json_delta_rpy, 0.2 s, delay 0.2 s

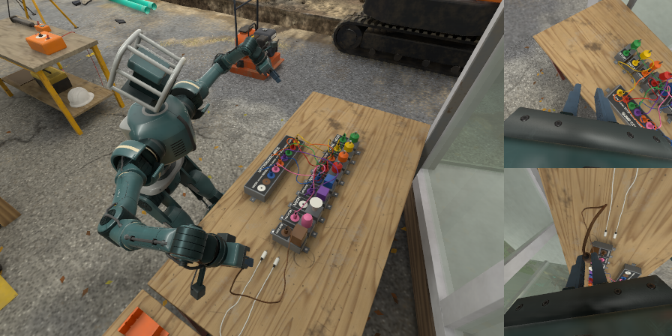R 555 -462 323, 39 32 -86, -91 0 -41, 14. L 407 451 306, 57 24 -79, 40 -92 1, 27. Base. Camera 686 -720 988, -24 63 -74, 95 30 -4

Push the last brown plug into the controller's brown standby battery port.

{"right": {"grip": 0.00}}
